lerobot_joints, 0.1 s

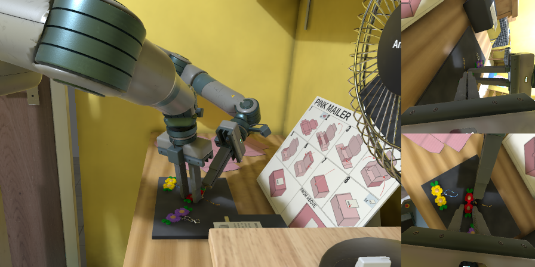R joints 83 14 -110 102 -110 57 28, 546 58 24, 10 22 -97, 91 -41 0, 26. L joints 61 36 -81 74 -54 69 -3, 584 97 45, -33 -74 -59, -24 -54 81, 2. Torso joints 749. Base. Camera 677 -667 416, -15 94 -30, 98 17 5
{"right_j1.pos": 82.6, "right_j2.pos": 14.2, "right_j3.pos": -110.4, "right_j4.pos": 101.7, "right_j5.pos": -109.6, "right_j6.pos": 57.3, "right_j7.pos": 28.4, "right_grip.pos": 21, "left_j1.pos": 61.4, "left_j2.pos": 36.2, "left_j3.pos": -81.3, "left_j4.pos": 74.3, "left_j5.pos": -53.9, "left_j6.pos": 69.5, "left_j7.pos": -3.3, "left_grip.pos": 2, "t1.pos": 749.3, "forward.pos": 0.0, "left.pos": 0.0, "turn_left.pos": 0.0}

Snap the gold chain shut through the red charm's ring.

{"right_j1.pos": 82.5, "right_j2.pos": 14.1, "right_j3.pos": -110.5, "right_j4.pos": 101.5, "right_j5.pos": -109.5, "right_j6.pos": 57.4, "right_j7.pos": 28.3, "right_grip.pos": 20, "left_j1.pos": 61.4, "left_j2.pos": 36.2, "left_j3.pos": -81.3, "left_j4.pos": 74.3, "left_j5.pos": -53.9, "left_j6.pos": 69.5, "left_j7.pos": -3.3, "left_grip.pos": 0, "t1.pos": 749.2, "forward.pos": 0.0, "left.pos": 0.0, "turn_left.pos": 0.0}
